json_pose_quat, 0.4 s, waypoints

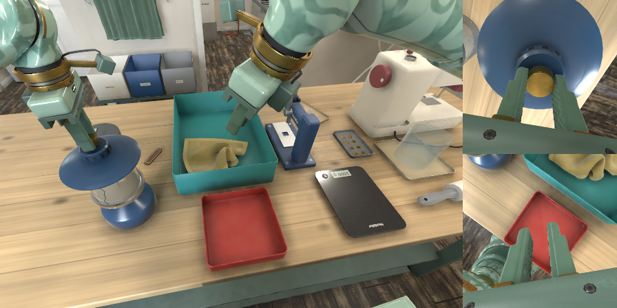R 401 -101 334, 28 27 -92, 69 -73 0, 18. L 506 178 266, 0 0 -100, -100 -7 0, 26. Base. Head -14 46. Camera 125 -20 554, 67 -17 -72, -25 -97 0
{"right": {"position": [0.401, -0.101, 0.334], "rotation": [0.074, -0.911, -0.362, -0.185], "gripper": 0.018}, "left": {"position": [0.506, 0.178, 0.266], "rotation": [0.001, 0.731, -0.682, -0.001], "gripper": 0.026}, "base": [0.000, 0.000, 0.000], "head": [-0.249, 0.800]}

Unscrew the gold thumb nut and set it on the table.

{"right": {"position": [0.402, -0.101, 0.334], "rotation": [0.074, -0.909, -0.366, -0.183]}, "left": {"position": [0.506, 0.178, 0.262], "rotation": [0.001, 0.801, -0.599, 0.000], "gripper": 0.000}}
